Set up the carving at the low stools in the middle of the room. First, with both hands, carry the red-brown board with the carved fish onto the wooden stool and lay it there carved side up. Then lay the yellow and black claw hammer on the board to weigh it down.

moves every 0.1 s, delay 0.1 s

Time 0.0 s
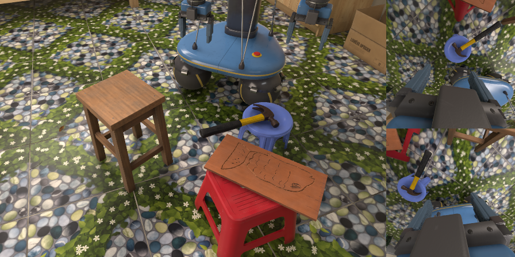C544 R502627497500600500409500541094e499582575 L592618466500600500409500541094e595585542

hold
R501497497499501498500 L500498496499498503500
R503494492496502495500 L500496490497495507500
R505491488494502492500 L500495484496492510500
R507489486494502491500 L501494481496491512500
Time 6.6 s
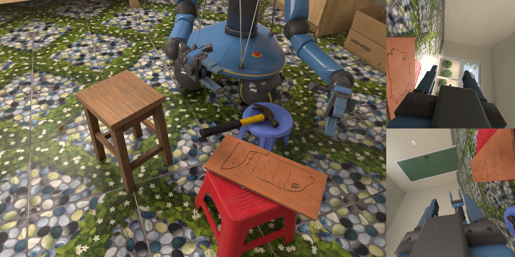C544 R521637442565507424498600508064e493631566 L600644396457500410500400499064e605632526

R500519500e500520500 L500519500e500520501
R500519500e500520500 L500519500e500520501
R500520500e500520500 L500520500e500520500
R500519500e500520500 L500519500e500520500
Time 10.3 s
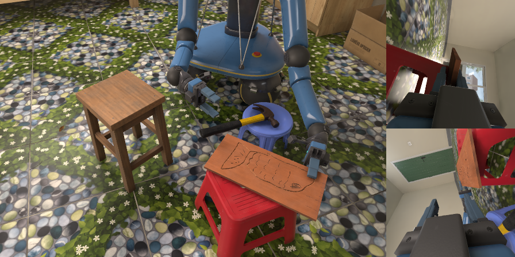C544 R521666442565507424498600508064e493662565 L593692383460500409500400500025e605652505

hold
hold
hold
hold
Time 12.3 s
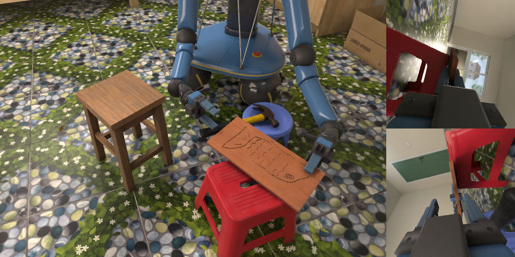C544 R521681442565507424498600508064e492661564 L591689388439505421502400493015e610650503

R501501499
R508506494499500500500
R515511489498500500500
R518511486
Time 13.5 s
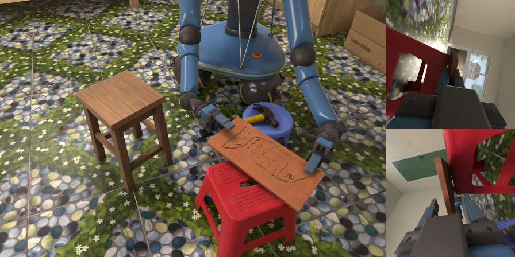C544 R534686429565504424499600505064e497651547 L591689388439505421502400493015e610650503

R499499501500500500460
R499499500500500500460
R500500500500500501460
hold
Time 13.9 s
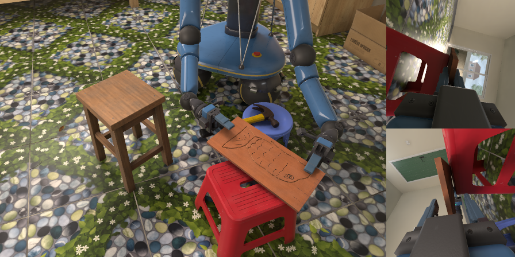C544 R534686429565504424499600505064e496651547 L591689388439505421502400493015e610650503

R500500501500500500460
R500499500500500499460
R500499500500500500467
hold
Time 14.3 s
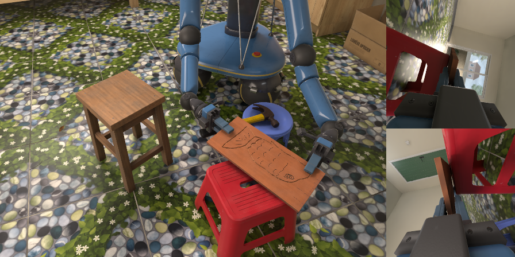C544 R534686429565505424499600505024e497651547 L591689388439505421502400493015e610650503

hold
hold
L500499500503500502500
hold
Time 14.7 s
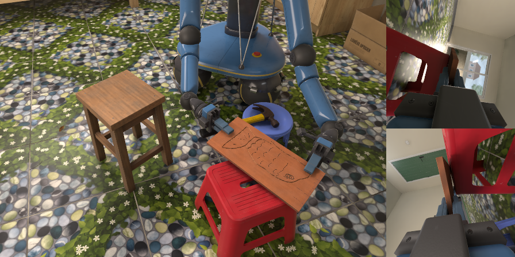C544 R534686429565505424499600505014e497651547 L591689388439505421501400493015e610650503

hold
hold
R493492503 L492491501501501502500
R485483507499501500500 L483481504500502501500
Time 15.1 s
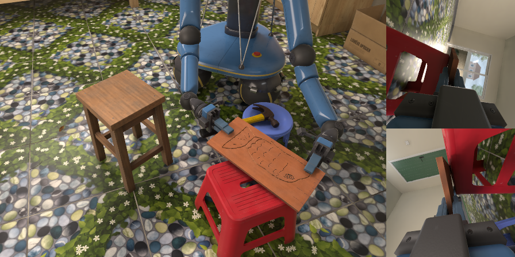C544 R533686430565505424499600506014e497651547 L591689388439505421502400492015e609650504

R479474511498502500500 L476472506499502501500
R476469513498502500500 L472467508498502501500
R473466514498503500500 L469464509498503502500
R471465515498503500500 L467462509498503501500
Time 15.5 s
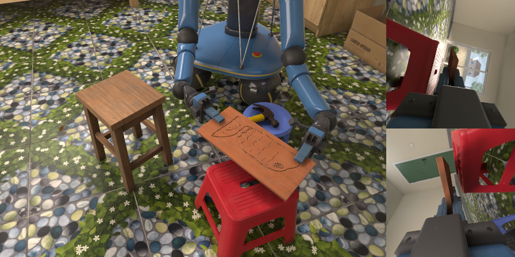C544 R523675434563505422499600505014e494658558 L579677391436504423501400494015e604657512

R470464515497503500500 L466460509499503501500
R471463515497503499500 L467461509499503501500
R471464515498503500500 L467461510499503502500
R470464515498503500500 L466461510499503502500
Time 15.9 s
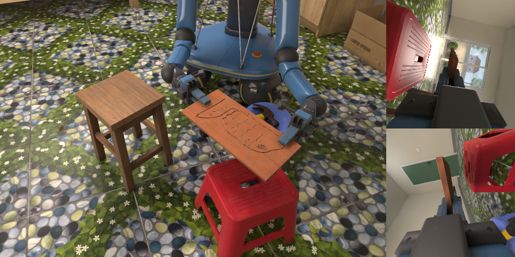C544 R510659441559503419500600503014e491662567 L564660395433503426501400496015e599661518

R469466515498503500500 L465463510499503501500
R468468515498503500500 L463466510499504501500
R465472517498503500500 L460470511499504501500
R463478519498504500500 L457475512500504501500
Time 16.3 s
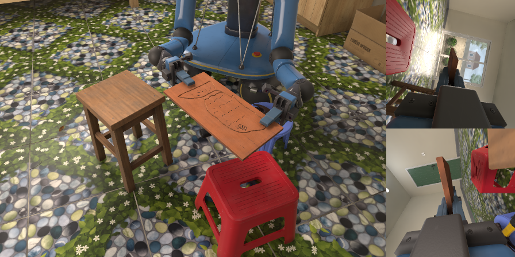C544 R496645448555501417500600501014e488664571 L548645400430501429501400498015e594661520

R461485520499504500500 L454483513500505501500
R459490520499504500500 L453489513500505501500
R458495520499504500500 L452494514500505501500
R458498520499505500500 L451498514501505501500
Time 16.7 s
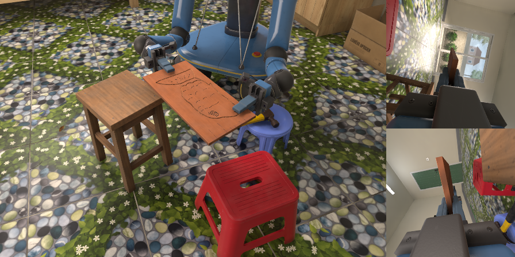C544 R478639457551500414500600500014e484665575 L527639406426500433500400499015e588661520

R458499520500505500500 L451500514501505502500
R458499520500505500500 L451499514501505502500
R458499520500505500500 L451499514500505501500
R458499520500505500500 L451499514500505501500
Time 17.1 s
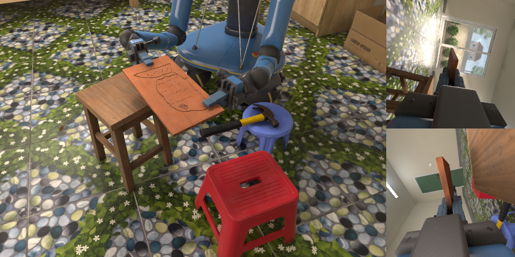C544 R460639467546500411501600500014e479665579 L505639412422500437501400499015e581660520

R458500520500505501500 L451499514501505501500
R458500520500505501500 L451499514501505501500
R458500520499506500500 L451499514501506501500
R459499519499506500500 L452499514501506501500
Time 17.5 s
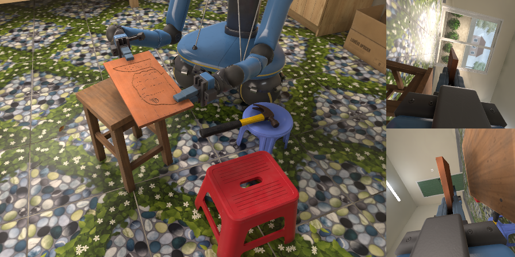C544 R441639476540500409500600500014e474664581 L483639419419500442501400499015e573658519

R460499518500505501500 L453499514501505501500
R462501518500505501500 L455501514501505501500
R468510515500504500500 L463510511501504501500
R476519511500503500500 L472519508501503501500
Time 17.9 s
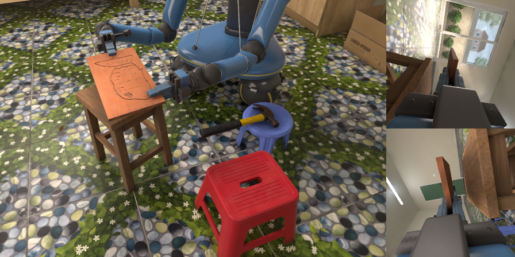C544 R424640485535500406500600500014e468663582 L463640425415500447501400499015e563653517

R487525506 L485525505501503501500
R495527502500502501500 L495527502
R499524500 L499524500
R500520500 L500520500
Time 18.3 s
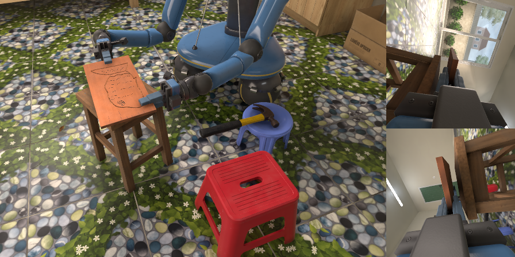C544 R419651487533500406500600500014e467663584 L457651427414499449501400499015e560652517

R500515500 L501516500
R500511499 L501512500
R500506499 L501506500
R500501500500501500500
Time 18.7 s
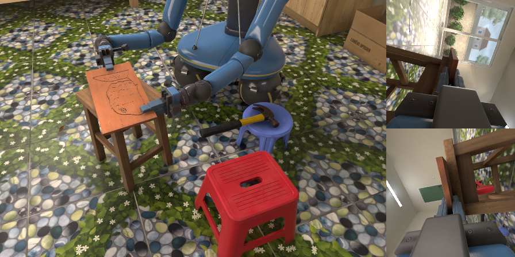C544 R419657487533500406500600500014e468663585 L457657426414499449501400500015e559651517

hold
hold
R500501500500501500531 L500501500500500499531
hold
hold
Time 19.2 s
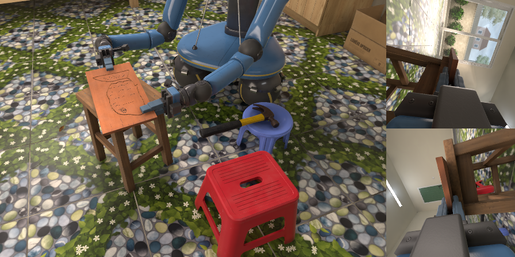C544 R419657487533500405500600500014e468663585 L457657426414500449500400500015e559651517

hold
hold
R500500500500500500500
R500499500
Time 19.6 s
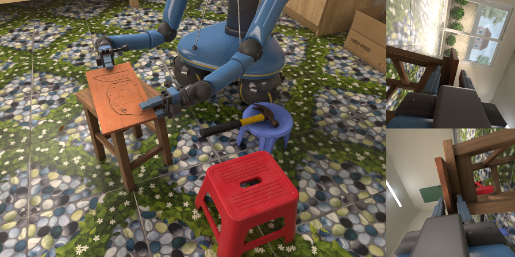C544 R419658487532500405500600500038e468663585 L457658426414500449500400499046e559651517

hold
R498499506 L506499504
R494499516 L516499510
R492499524 L524499514
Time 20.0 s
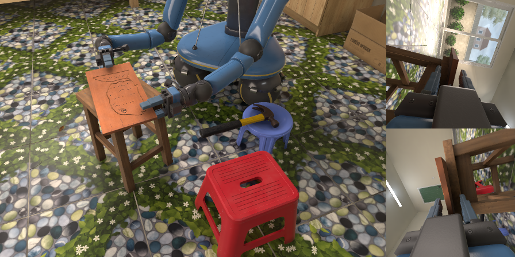C544 R419658488532500405500600500045e468663585 L458658427414500449500400499046e560652518

R491499528 L527499516
R492499522 L521499513
R496499510 L510499506
hold
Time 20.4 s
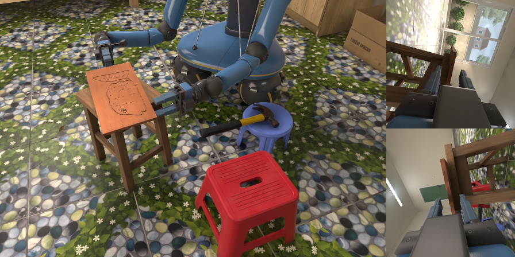C544 R415658499532500405500600500045e468664589 L468658433414500449500400499046e569660525

hold
hold
R500494500e500495500 L499494500e500495500
R500486500e500487500 L500486500e500486500
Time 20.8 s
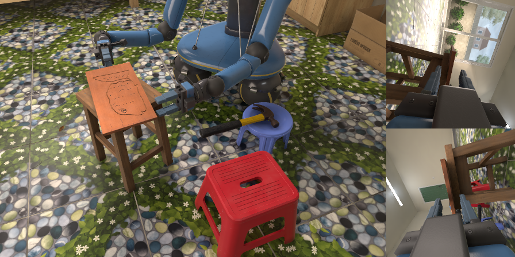C544 R415657499532500405500600500045e468664589 L469657433414500449500400499046e569660526

R500479500e500480500 L500479501e500480500
R500478500e500479500 L500478501e500479500
R500480500e500480500 L500480500e500480500
R500486500e501484500 L500486500e500483500
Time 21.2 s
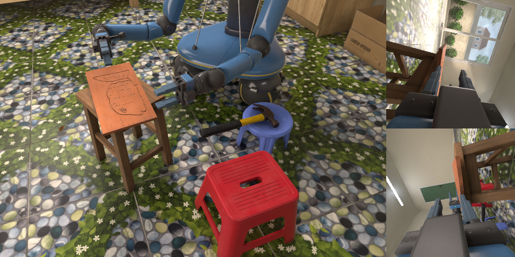C544 R415648499532500405500600500045e468657589 L469648434414500449500400500046e569652526

R500494500 L500494500
hold
hold
hold
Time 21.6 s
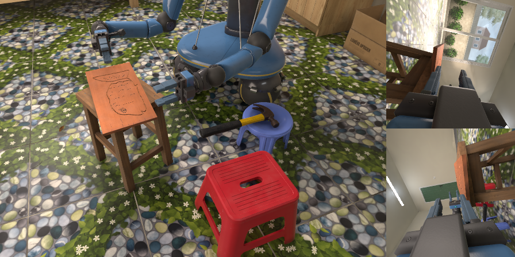C544 R415646499532500405500600500045e468652589 L469646434414500449500400499046e569648526

hold
R516498496504500501500 L514493494500498500500
R532496493509499502500 L528487487500495500500
R543496491512499503500 L537483482500493500500
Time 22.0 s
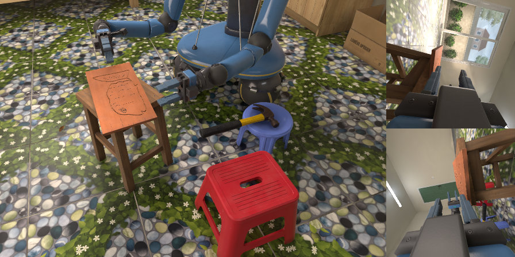C544 R420646498533505406499600505045e470653589 L473644432415500447500400499046e570649526

R548497490514498504500 L542481480500492500500
R551499489515498504500 L545481479500492500500
R552500489515498504500 L546480478499492500500
R552502490515498504500 L546480479500492500500
